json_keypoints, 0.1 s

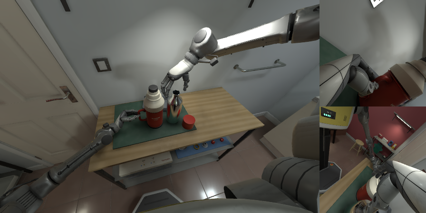R 534 -179 1167, 0 0 -100, -17 99 0, 93, tips 10 -3 134, 25 106 135, 6 106 135, -11 106 132. L 602 36 964, 1 -100 0, -100 -1 0, 8, tips 16 -36 134, 19 -60 135, 6 -61 135, -11 -60 131. Base. Head -11 46. Camera 135 -16 1497, 68 -14 -72, -19 -98 0
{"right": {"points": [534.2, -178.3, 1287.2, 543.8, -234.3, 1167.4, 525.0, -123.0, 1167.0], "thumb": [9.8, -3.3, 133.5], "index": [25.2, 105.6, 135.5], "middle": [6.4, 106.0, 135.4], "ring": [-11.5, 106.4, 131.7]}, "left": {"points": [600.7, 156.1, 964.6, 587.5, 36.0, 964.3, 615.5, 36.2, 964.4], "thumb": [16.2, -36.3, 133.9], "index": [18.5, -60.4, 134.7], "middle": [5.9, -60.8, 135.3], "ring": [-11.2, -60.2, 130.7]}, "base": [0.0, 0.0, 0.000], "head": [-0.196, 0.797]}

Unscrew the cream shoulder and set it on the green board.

{"right": {"points": [547.1, -141.8, 1315.0, 549.0, -198.2, 1195.0, 545.2, -85.3, 1195.1], "thumb": [9.2, -3.8, 133.5], "index": [25.3, 106.1, 135.4], "middle": [6.5, 105.8, 135.4], "ring": [-11.4, 106.3, 131.7]}, "left": {"points": [601.3, 156.5, 964.1, 592.1, 36.4, 964.0, 612.1, 36.6, 964.0], "thumb": [16.2, -77.3, 112.9], "index": [20.7, -38.5, 124.8], "middle": [5.9, -49.3, 129.9], "ring": [-11.1, -55.1, 128.7]}, "base": [0.0, -0.1, 0.000], "head": [-0.195, 0.796]}
